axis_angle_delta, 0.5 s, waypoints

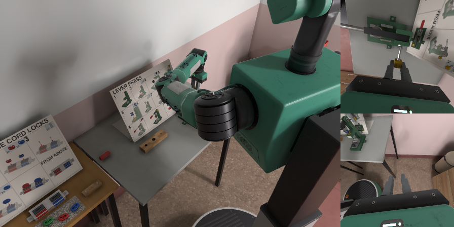R 433 -532 206, 54 39 -74, 58 -82 0, 21. L 672 -74 151, 0 1 -100, 93 36 1, 19. Base. Camera -351 602 1081, 66 -33 -68, -45 -89 1

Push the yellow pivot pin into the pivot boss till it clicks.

right position: 0.0 0.0 0.0; rotation: -1.00 -0.02 -0.03 0.1
left position: -0.5 1.3 0.0; rotation: -0.80 0.60 0.01 0.5; gripper: 1.0
base: 0.0 0.0 0.0
